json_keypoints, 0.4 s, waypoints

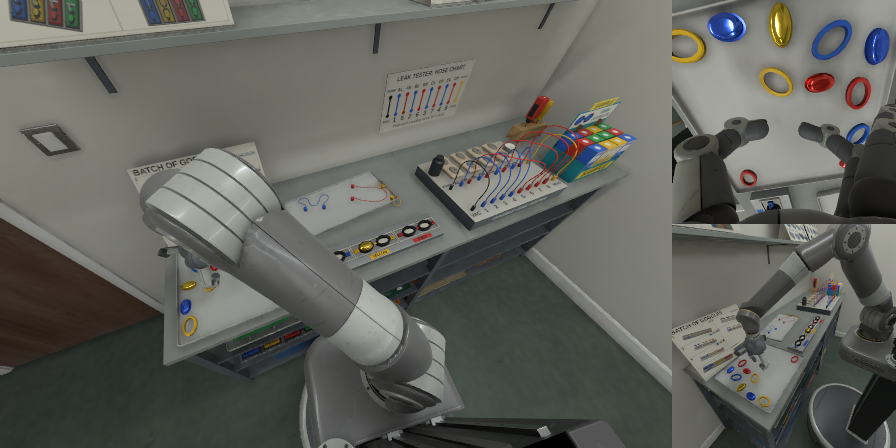R 466 422 894, 3 -1 -100, 100 -8 3, 36, tips 0 -31 158, 30 122 159, 0 28 160, -30 122 159. Base. Camera 14 139 1593, 61 -15 -78, -24 -97 0
{"arm": {"points": [461.5, 422.5, 1013.5, 437.6, 423.8, 892.6, 493.6, 419.4, 894.5], "thumb": [0.0, -31.2, 158.4], "index": [30.3, 122.4, 159.1], "middle": [0.0, 28.3, 159.8], "ring": [-30.3, 122.4, 159.1]}, "base": [0.0, 0.0, 0.000]}

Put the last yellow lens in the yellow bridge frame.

{"arm": {"points": [462.0, 539.9, 989.0, 438.4, 544.1, 868.1, 493.8, 535.0, 870.0], "thumb": [0.0, -31.3, 158.4], "index": [30.3, 126.0, 156.2], "middle": [0.0, 28.4, 159.7], "ring": [-30.3, 125.6, 155.9]}, "base": [0.0, 0.0, 0.001]}
